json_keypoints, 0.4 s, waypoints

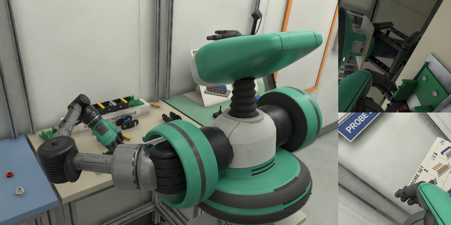R 476 -288 1298, 85 52 -9, 52 -86 -5, 96, tips 15 -12 123, 21 106 124, 4 106 125, -13 107 122, -28 104 102. L 468 148 917, 1 -52 -86, 100 2 0, 49, tips 15 -13 124, 23 -77 126, 7 -77 126, -10 -43 56, -22 -42 51. Base. Camera -386 555 1562, 72 -53 -45, -58 -81 4
{"right": {"points": [373.8, -350.5, 1309.5, 445.9, -238.8, 1301.2, 505.7, -338.0, 1295.1], "thumb": [14.9, -12.0, 123.1], "index": [21.1, 105.6, 124.2], "middle": [3.9, 106.3, 125.3], "ring": [-12.6, 106.7, 121.6], "little": [-28.1, 104.4, 102.2]}, "left": {"points": [466.2, 209.7, 1019.8, 502.3, 148.4, 917.1, 433.3, 147.0, 917.0], "thumb": [14.8, -13.2, 124.2], "index": [23.4, -77.0, 125.6], "middle": [6.7, -77.5, 125.6], "ring": [-10.0, -43.0, 56.0], "little": [-21.9, -41.9, 50.8]}, "base": [0.0, 0.0, 0.000]}

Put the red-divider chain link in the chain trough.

{"right": {"points": [373.8, -350.7, 1309.2, 445.9, -238.9, 1300.9, 505.7, -338.1, 1294.8]}, "left": {"points": [466.1, 209.6, 1017.8, 505.4, 148.6, 915.1, 430.5, 146.6, 914.9], "thumb": [15.4, -9.9, 124.2], "index": [23.5, -79.5, 125.6], "middle": [6.9, -80.5, 125.6], "ring": [-10.1, -43.3, 55.9], "little": [-21.2, -41.0, 51.4]}, "base": [0.0, 0.1, 0.000]}
